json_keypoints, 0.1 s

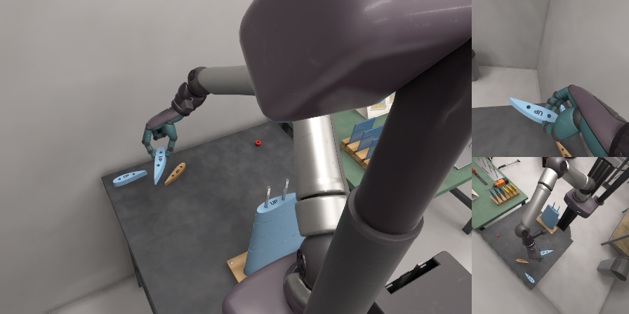R 634 104 253, -29 17 -94, 50 86 0, 21, tips 15 29 124, 24 65 125, 6 65 125, -10 42 56, -22 41 51. Base. Camera -148 334 1041, 60 -37 -71, -48 -87 4
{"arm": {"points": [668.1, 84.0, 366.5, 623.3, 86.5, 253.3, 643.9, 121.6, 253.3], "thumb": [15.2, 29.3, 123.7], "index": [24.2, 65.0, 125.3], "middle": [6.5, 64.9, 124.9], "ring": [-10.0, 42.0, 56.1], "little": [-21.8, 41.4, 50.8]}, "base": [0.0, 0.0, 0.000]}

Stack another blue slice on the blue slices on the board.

{"arm": {"points": [627.2, 77.2, 404.4, 584.6, 70.8, 291.7, 588.8, 96.3, 291.6], "thumb": [17.0, 48.5, 117.4], "index": [22.6, 54.2, 122.2], "middle": [6.0, 54.9, 121.5], "ring": [-10.5, 41.5, 56.6], "little": [-21.0, 40.6, 51.4]}, "base": [0.2, -0.1, 0.000]}
